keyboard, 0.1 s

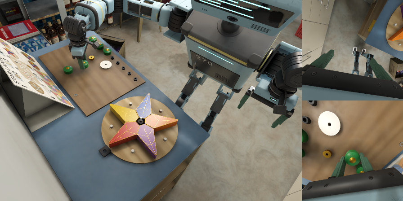R -272 730 774, 0 100 0, -1 0 -100, 42. L 412 546 388, 0 100 0, -80 0 60, 110. Base. Camera 784, 7 79 61, 100 -9 0

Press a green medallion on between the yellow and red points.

R> d13 r2 s25 x9
